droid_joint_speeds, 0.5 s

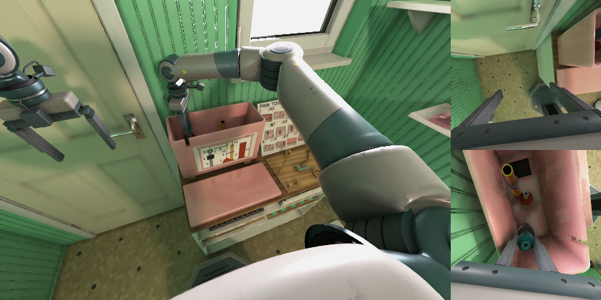R joints 98 14 -102 75 -80 83 -8, 694 -43 1020, 0 0 -100, -92 39 0, 41. L joints 105 49 -89 110 -77 98 -118, 554 264 1134, 0 0 -100, 0 -100 0, 128. Torso joints 748. Base. Head -20 48. Camera 131 -25 1471, 63 -23 -75, -34 -94 0

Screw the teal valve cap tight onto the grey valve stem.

[0.00, 0.00, 0.00, 0.00, 0.00, 0.00, 0.26, 0.76, 0.00, 0.00, 0.00, 0.00, 0.00, 0.00, 0.00, 0.00, 0.000, 0.000, 0.000, 0.000, 0.00, 0.00]
